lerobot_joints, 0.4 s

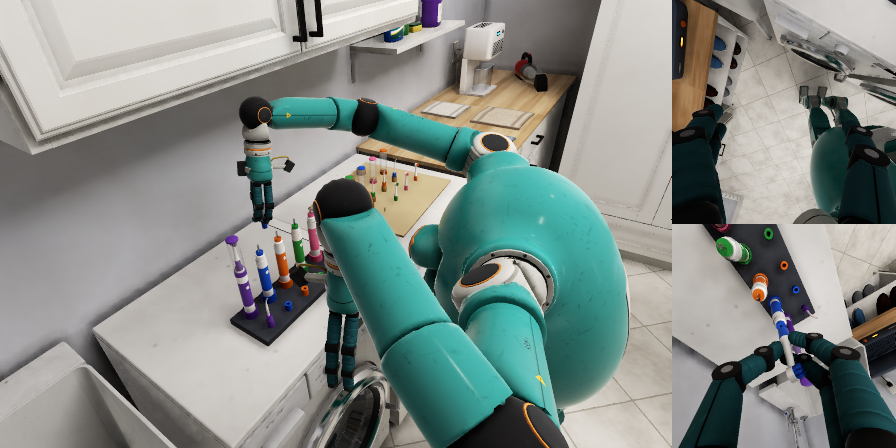R joints 112 37 -66 67 -76 93 106, 548 -1 269, 5 23 -97, -66 74 14, 0, tips 0 -7 145, 12 13 147, -12 2 143. L joints 70 112 -20 136 -50 100 -34, 246 313 277, 0 1 -100, 0 -100 -1, 126, tips 0 75 145, 12 -74 147, -12 -74 147. Torso joints 465. Base. Camera 120 717 772, 27 -79 -55, -96 -27 -7
{"right_j1.pos": 111.9, "right_j2.pos": 37.1, "right_j3.pos": -65.6, "right_j4.pos": 67.3, "right_j5.pos": -76.4, "right_j6.pos": 92.6, "right_j7.pos": 106.2, "right_grip.pos": 0, "right_thumb_x.pos": 0.0, "right_thumb_y.pos": -7.3, "right_thumb_z.pos": 144.5, "right_index_x.pos": 11.5, "right_index_y.pos": 12.6, "right_index_z.pos": 146.6, "right_middle_x.pos": -11.5, "right_middle_y.pos": 2.0, "right_middle_z.pos": 143.5, "left_j1.pos": 69.6, "left_j2.pos": 111.8, "left_j3.pos": -19.8, "left_j4.pos": 135.8, "left_j5.pos": -49.5, "left_j6.pos": 100.1, "left_j7.pos": -34.0, "left_grip.pos": 100, "left_thumb_x.pos": 0.0, "left_thumb_y.pos": 75.1, "left_thumb_z.pos": 145.4, "left_index_x.pos": 11.5, "left_index_y.pos": -74.1, "left_index_z.pos": 146.5, "left_middle_x.pos": -11.5, "left_middle_y.pos": -74.1, "left_middle_z.pos": 146.5, "t1.pos": 465.4, "forward.pos": 0.0, "left.pos": 0.0, "turn_left.pos": 0.0}

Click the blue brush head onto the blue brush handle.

{"right_j1.pos": 111.1, "right_j2.pos": 32.6, "right_j3.pos": -67.0, "right_j4.pos": 61.8, "right_j5.pos": -78.4, "right_j6.pos": 90.1, "right_j7.pos": 103.9, "right_grip.pos": 0, "right_thumb_x.pos": 0.0, "right_thumb_y.pos": 0.0, "right_thumb_z.pos": 141.3, "right_index_x.pos": 11.5, "right_index_y.pos": -1.0, "right_index_z.pos": 140.8, "right_middle_x.pos": -11.5, "right_middle_y.pos": -1.5, "right_middle_z.pos": 141.7, "left_j1.pos": 69.5, "left_j2.pos": 112.0, "left_j3.pos": -19.9, "left_j4.pos": 135.8, "left_j5.pos": -49.5, "left_j6.pos": 99.9, "left_j7.pos": -34.3, "left_grip.pos": 100, "left_thumb_x.pos": 0.0, "left_thumb_y.pos": 75.2, "left_thumb_z.pos": 145.4, "left_index_x.pos": 11.5, "left_index_y.pos": -74.1, "left_index_z.pos": 146.5, "left_middle_x.pos": -11.5, "left_middle_y.pos": -74.1, "left_middle_z.pos": 146.5, "t1.pos": 465.4, "forward.pos": 0.0, "left.pos": -0.1, "turn_left.pos": 0.0}
